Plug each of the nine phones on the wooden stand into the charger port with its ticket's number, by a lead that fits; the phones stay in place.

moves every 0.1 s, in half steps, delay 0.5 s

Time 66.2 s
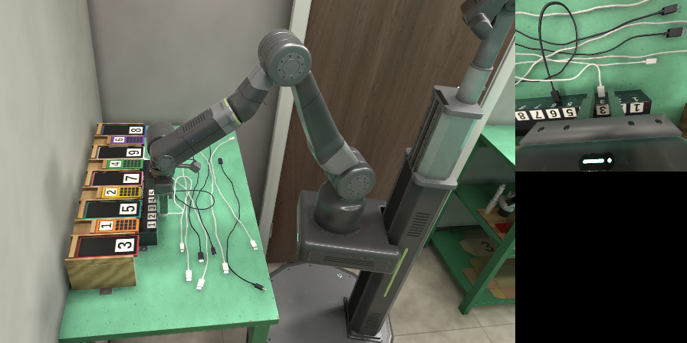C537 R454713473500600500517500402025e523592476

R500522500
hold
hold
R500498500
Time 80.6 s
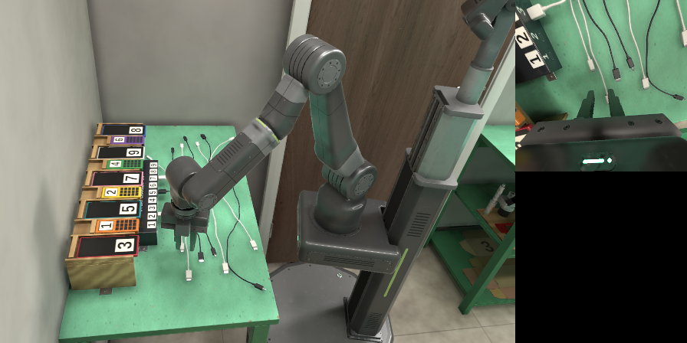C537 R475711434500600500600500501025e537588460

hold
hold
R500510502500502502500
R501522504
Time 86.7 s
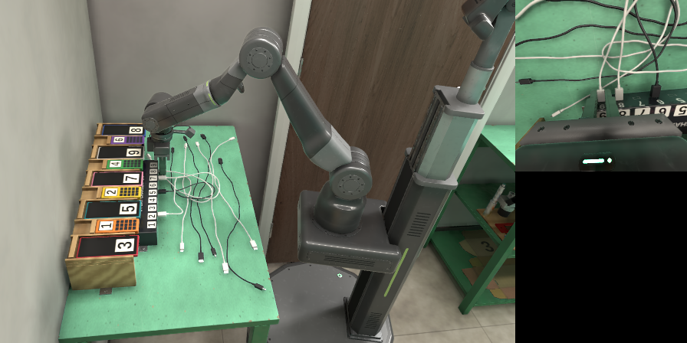C537 R444719523500600499517499401014e511601500

hold
hold
hold
hold
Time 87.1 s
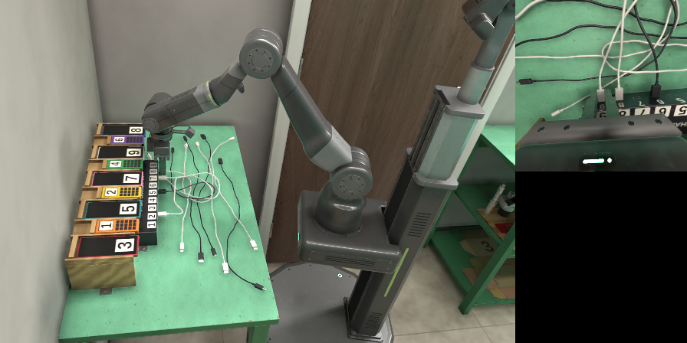C537 R444719523500600500517500401014e510601500

hold
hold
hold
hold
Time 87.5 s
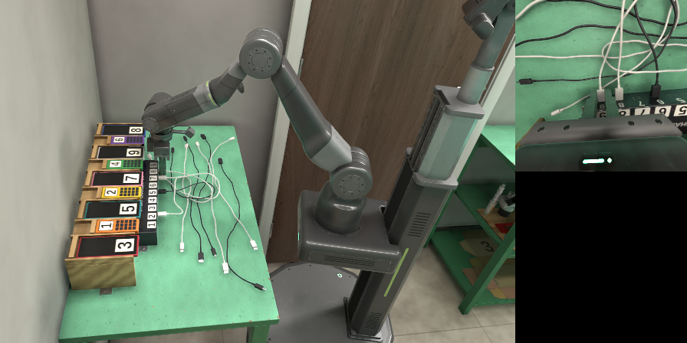C537 R444719523500600500517500401014e510601500

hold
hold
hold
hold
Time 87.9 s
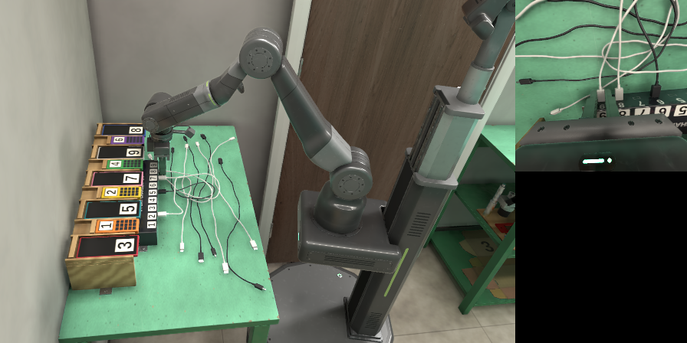C537 R444719523500600500517500401014e510601500

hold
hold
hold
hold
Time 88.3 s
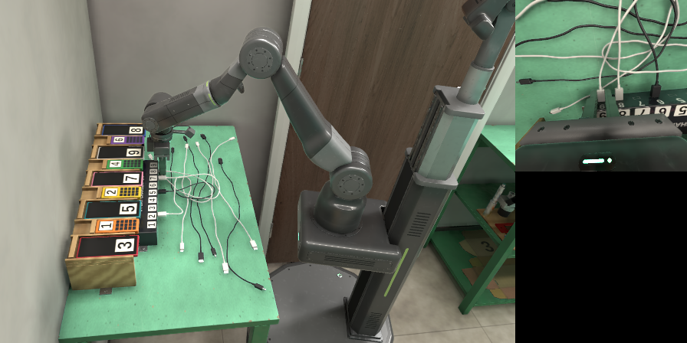C537 R444719523500600500517500401014e510601500

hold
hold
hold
R487498498499500506500
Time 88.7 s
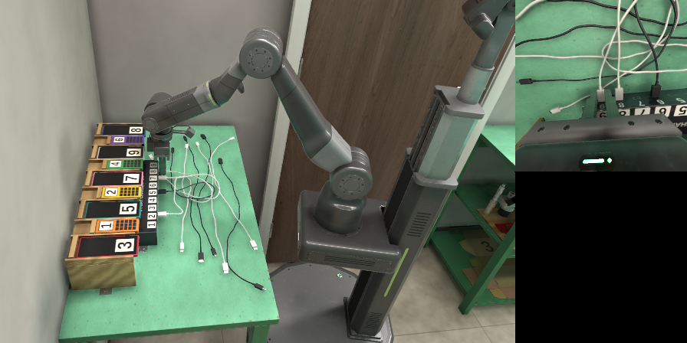C537 R444719523500600500517500401014e510601500

R498498500500500502511
R500498500
hold
hold
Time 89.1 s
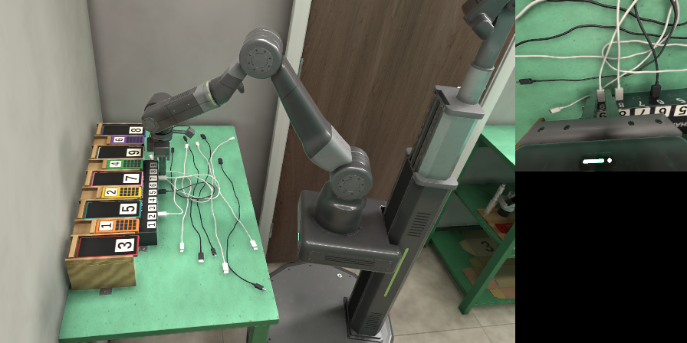C537 R444719523500600500517500401014e510601500

R504498499
hold
hold
hold
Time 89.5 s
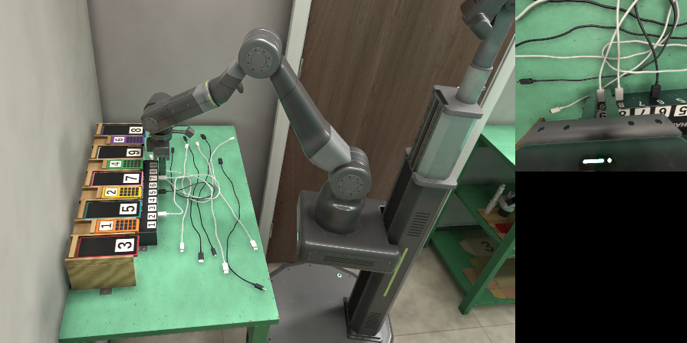C537 R444718523501600500517500401015e511600500

hold
R510476500
R521454494500496500500
R535454462500478500500
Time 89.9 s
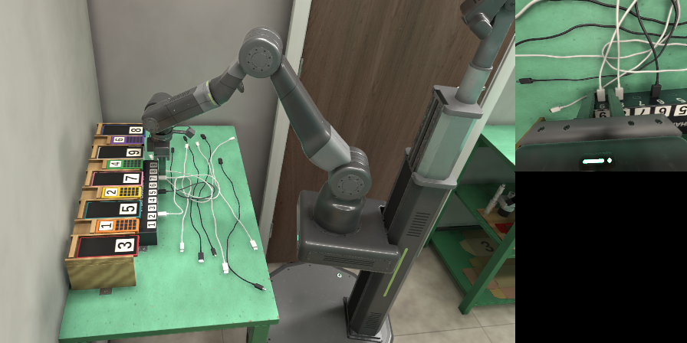C537 R444718523499600500517500401025e511600500

R544470426500460500500
R548484403502448500500
R550494396502444500500
R550498394500444498500
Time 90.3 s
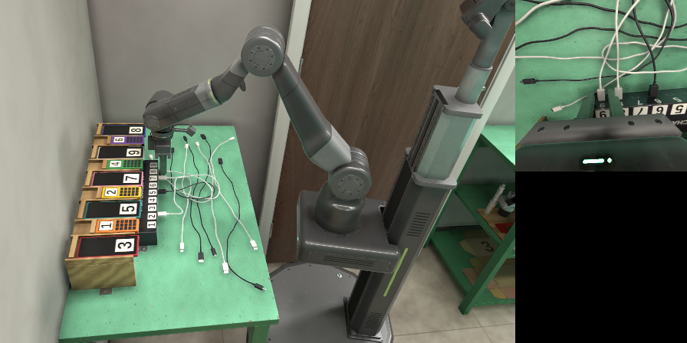C537 R445715523499600500517500402025e513599500

R550498394500446498500
R547496392498446500500
R550496394498444500500
R550498394500444500500
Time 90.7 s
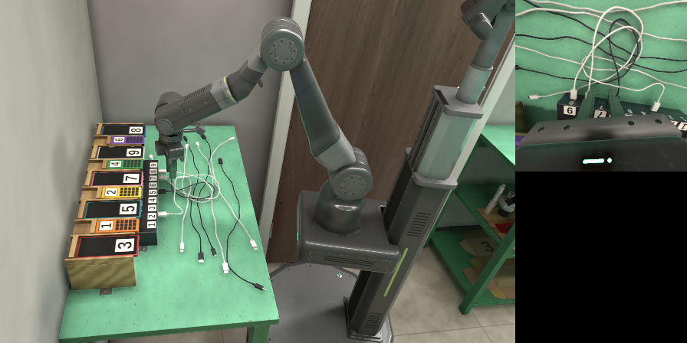C537 R454710506499600501547501412025e522591493

R548498394500444500500
R548496394498446498500
R548500396498446498500
R545516401500446500500
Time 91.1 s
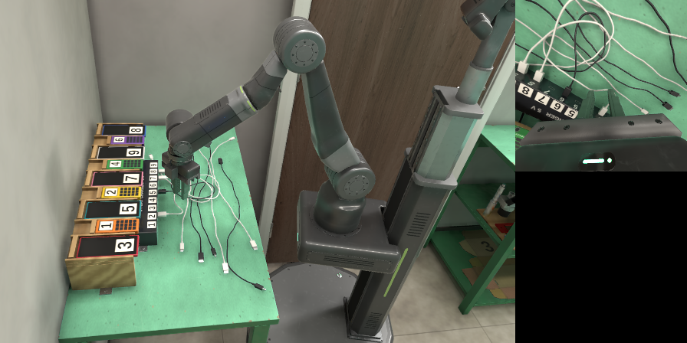C537 R465709483500600500579501439025e531586482

R541532412500448500500
R530540437498460498500
R517536464498476500500
R507520486498490500500
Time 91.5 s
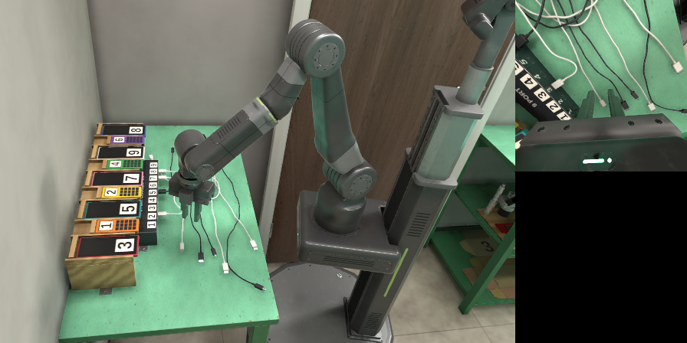C537 R475709460500600500597500476025e538584472

hold
R500500502
hold
hold
